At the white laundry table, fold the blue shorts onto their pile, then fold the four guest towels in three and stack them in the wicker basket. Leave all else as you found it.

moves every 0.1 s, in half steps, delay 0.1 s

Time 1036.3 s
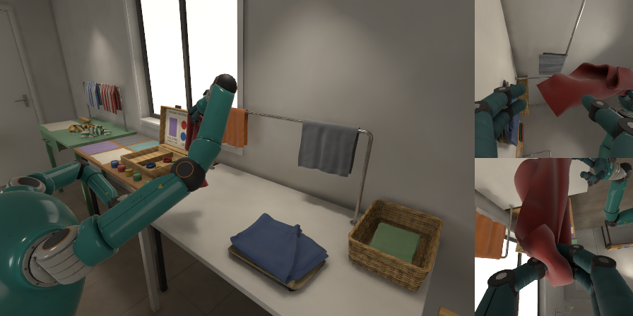C521 R463555492450557566420500440000t500493642i512508645m488512647e468573404 L428632497595475520476403495074t500546645i512455646m488455647e316624526

R502502496500484500500 L516510476502502493500
R502504496500486500500 L513510478502502493500
R500502497500492500500 L508508485
R499500498
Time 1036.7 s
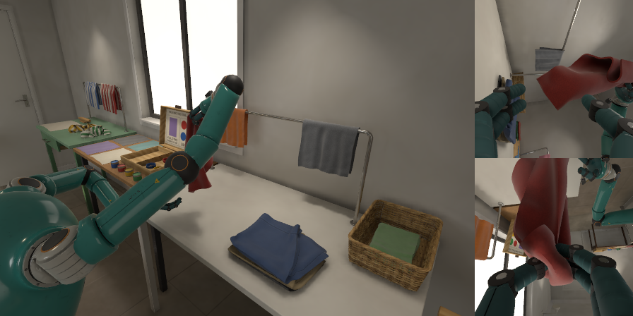C521 R463556491443557559428500431000t500493642i512508645m488512647e463570409 L432635492593470519470405494074t500546645i512455646m488455647e322631525

hold
hold
hold
hold
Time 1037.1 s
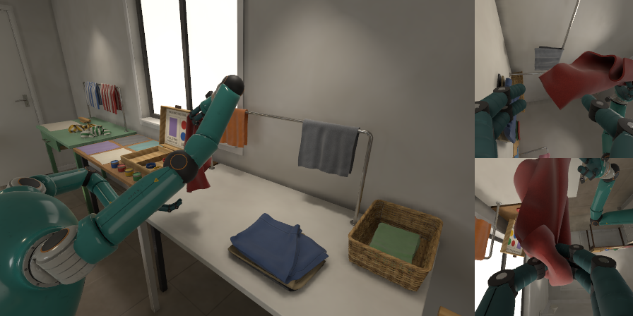C521 R463556490443557559429500430000t500493642i512509645m488512647e463570409 L432635491593469519470405494074t500546645i512455646m488455647e323631524

hold
hold
hold
hold
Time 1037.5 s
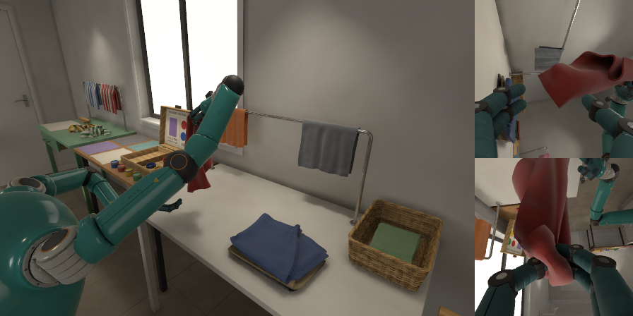C521 R463556490443557559429500430000t500493642i512509645m488512647e463570409 L432635491593469519470405494074t500546645i512455646m488455647e323631525

hold
hold
hold
hold
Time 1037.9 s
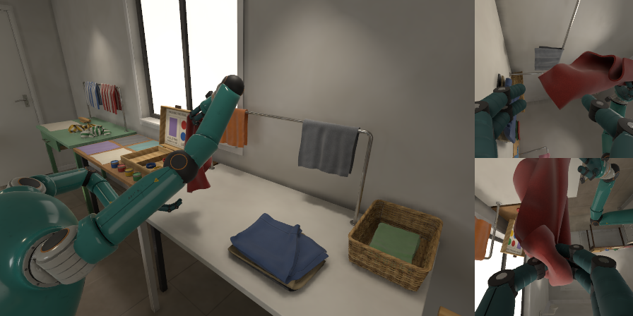C521 R463556490443557559429500430000t500493642i512509645m488512647e463570409 L432635491593469519470405494074t500546645i512455646m488455647e323631525

hold
hold
hold
hold
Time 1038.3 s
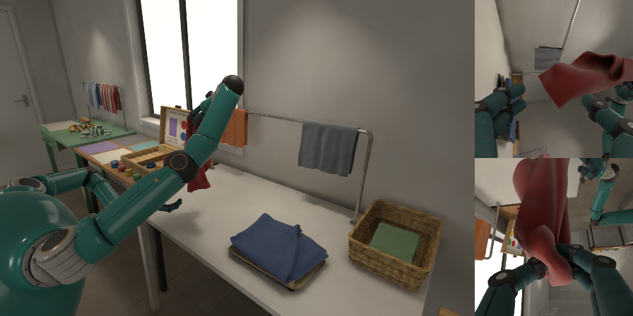C521 R463556490443557559429500430000t500493642i512509645m488512647e463570409 L432635491593469519470405494074t500546645i512455646m488455647e323631525

hold
hold
hold
hold
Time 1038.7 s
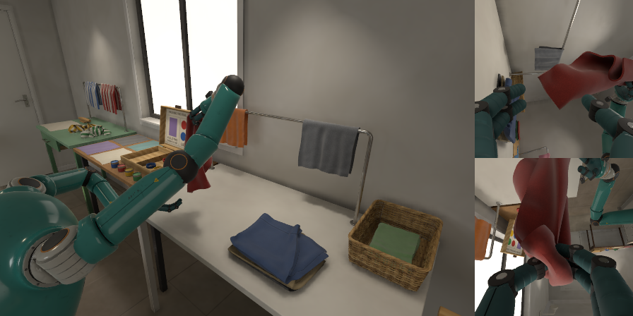C521 R463556490443557559429500430000t500493642i512509645m488512647e463570409 L432635491593469519470405494074t500546645i512455646m488455647e323631525

hold
hold
L511498501
L521496500500498497500
L528494502
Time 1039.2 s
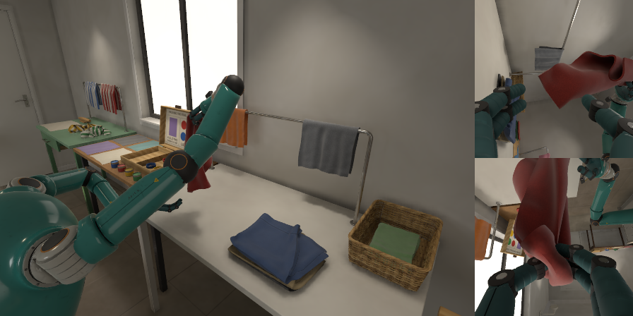C521 R463556490443557559429500430000t500493642i512509645m488512647e463570409 L433635491593469519470405494074t500546645i512455646m488455647e323631524

L531494502500498497500
L535492504502498496500
L538490504502496496500
L538486504
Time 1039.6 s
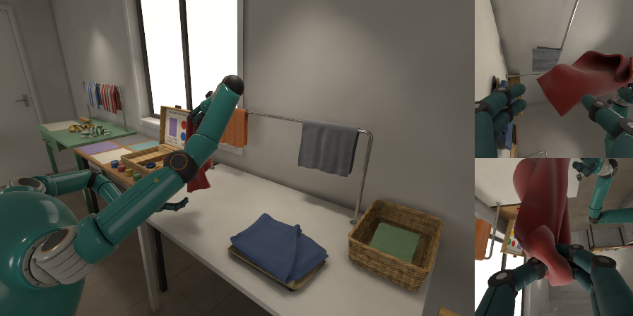C521 R463556490443557559429500430000t500493642i512508645m488512647e463570409 L440634492592467520467406493074t500546645i512455646m488455647e329633523

L535486504e530488495
L532486507
L529486506
L525486508
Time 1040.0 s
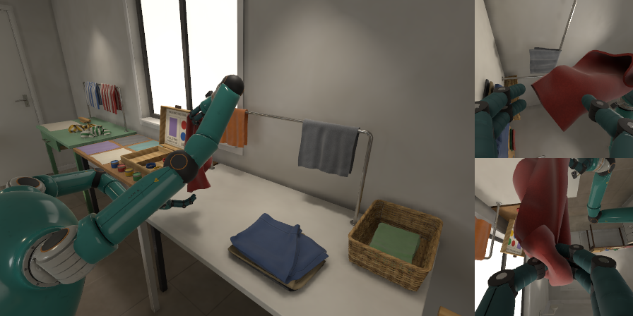C521 R463556490443557559429500430000t500493642i512508645m488512647e463570409 L448631493591466521466406492074t500546645i512455646m488455647e336632522

L521488506
L511492504
hold
hold
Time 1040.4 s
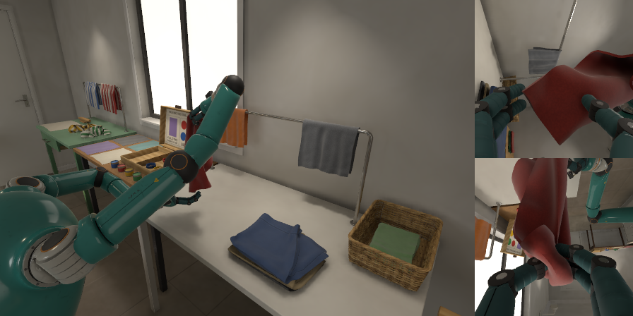C521 R463556490443557559429500430000t500493642i512508645m488512647e463570409 L452628494592466521467406492074t500546645i512455646m488455647e339630521

hold
hold
hold
hold
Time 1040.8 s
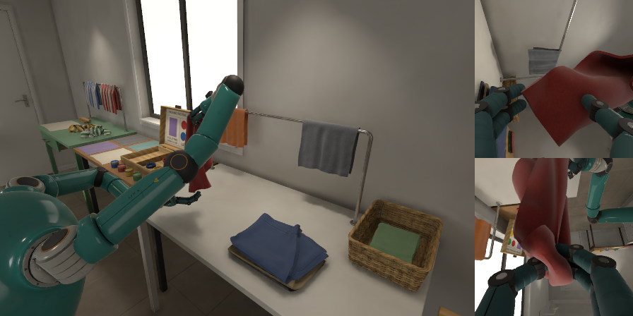C521 R463556490443557559429500430000t500493642i512508645m488512647e463570409 L452628494592466521467406492074t500546645i512455646m488455647e339630521

hold
hold
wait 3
L502500499t500501500m500499500
L504496499502498493500t500503500i500497500m500497500
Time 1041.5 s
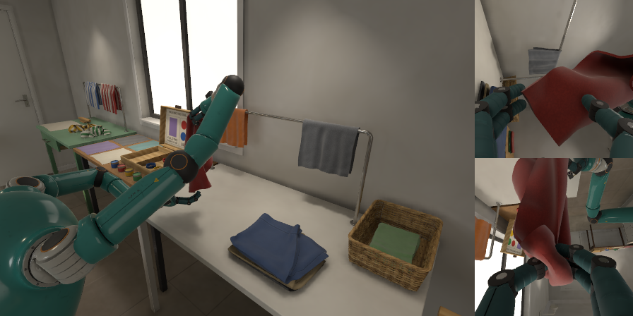C521 R463556490443557559429500430000t500493642i512508645m488512647e463570409 L452628494592466521467406492074t500546645i512455646m488455647e339630521

L506490498503498485500t500504500i500496500m500496500
L502486496504500480500t500505500i500495500m500494500
L498482494506500479500m500496500
L495476494506500479500t500506500i500494500m500494500
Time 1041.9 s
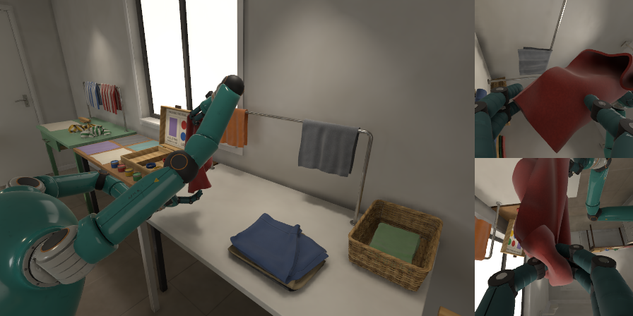C521 R463556490443557559429500430000t500493642i512508645m488512647e463570409 L453626493587455521456411489082t500550646i512451646m488451647e341634520

L493470492503500482500t500503500i500497500m500497500
L489468496502500490500t500505500i500495500m500495500
L485470497t500501500i500499500m500499500e492480509
L482476500
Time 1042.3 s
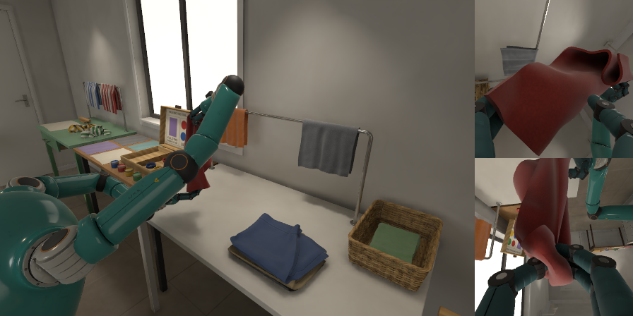C521 R463556490443557559429500430000t500493642i512508645m488512647e463570409 L451619492582446520447416487091t500555646i512446647m488446647e342635519

L483488499498500504500t500496500i500503500m500504500
L484492503498500507500t500492500i500504500
L484494503498500507500t500496500m500503500
L482494500498500510500t500497500i500505500m500505500
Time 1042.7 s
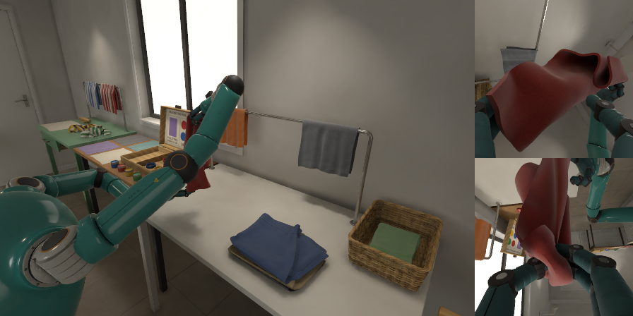C521 R463556490443557559429500430000t500493642i512508645m488512647e463570409 L447616493584449520450414488084t500550646i512449647m488449647e339631521

L480494499496500511500m500504500
L487496500498500507500t500499500
L496498501500500503500t500497500i500504500m500504500
L500500500t500487500i500512500m500511500
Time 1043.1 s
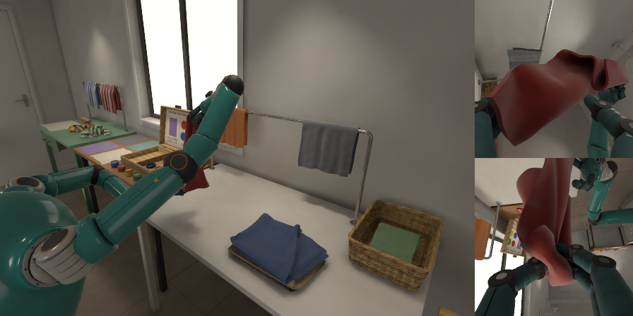C521 R463556490443557559429500430000t500493642i512508645m488512647e463570409 L444615492587454521456411490079t500549646i512452646m488453647e334628523

Lt500499500i500503500m500502500
Lt500502500i500498500m500498500
Li500494500m500494500
hold
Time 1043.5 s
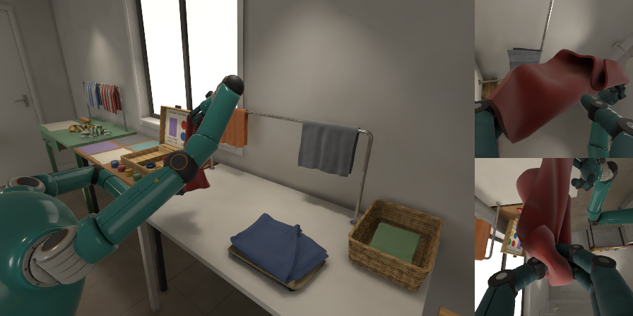C521 R463556490443557559429500430000t500493642i512508645m488512647e463570409 L444615492587455521456411489073t500546646i512456647m488456647e334628523

hold
hold
hold
hold
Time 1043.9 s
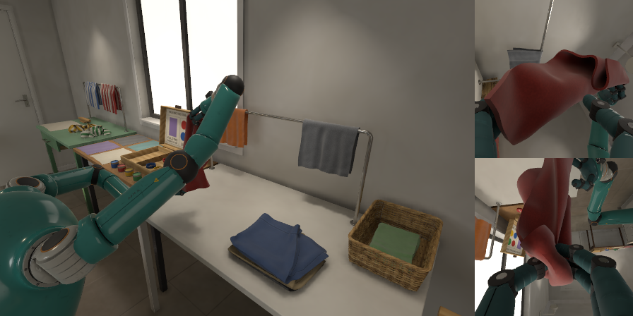C521 R463556490443557559429500430000t500493642i512508645m488512647e463570409 L444615492587455521456411489077t500548646i512454647m488453647e334628523

hold
hold
hold
hold
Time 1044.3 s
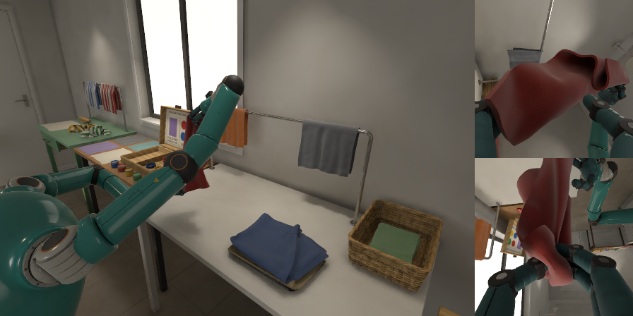C521 R463556490443557559429500430000t500493642i512508645m488512647e463570409 L444615492587455521456411489077t500548646i512454647m488453647e334628523

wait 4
L500502500t500495500i500505500m500505500
L503504500t500491500i500509500m500509500
L503506500t500496500i500503500m500502500
L503506500t500487498i500510499m500510499
L503506500t500496500i500505500m500505500
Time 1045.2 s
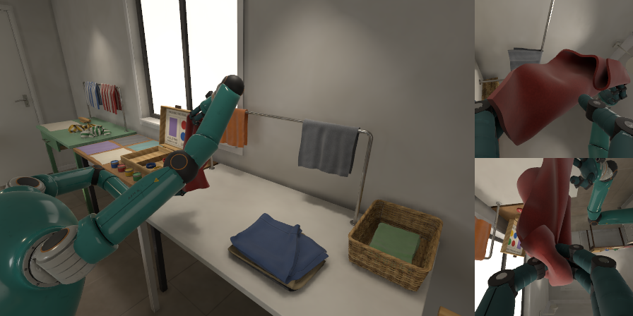C521 R463556490443557559429500430000t500493642i512508645m488512647e463570409 L444616492587455521456411490066t500541646i512459647m488459647e335629523

L504506502t500492500i500509500m500509500
L503506503i500505500m500505500
L503506500t500495500i500505500m500505500
L503506500t500495500i500505500m500505500
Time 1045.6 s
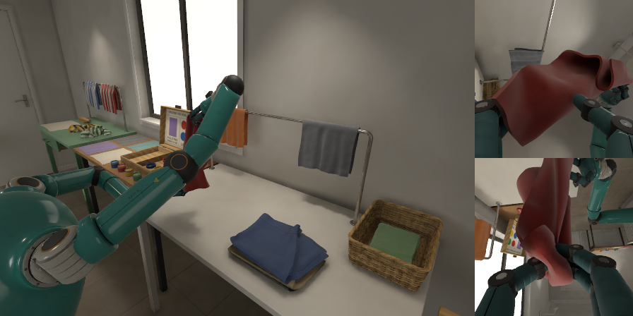C521 R463556490443557559429500430000t500493642i512508645m488512647e463570409 L445618493587455521456411489050t500533645i512467646m488467647e335630523

L503506500t500495500m500505500
L503506500t500495500i500505500m500505500
L503506500t500495500i500508500m500508500
L503508500t500495500i500504500m500505500
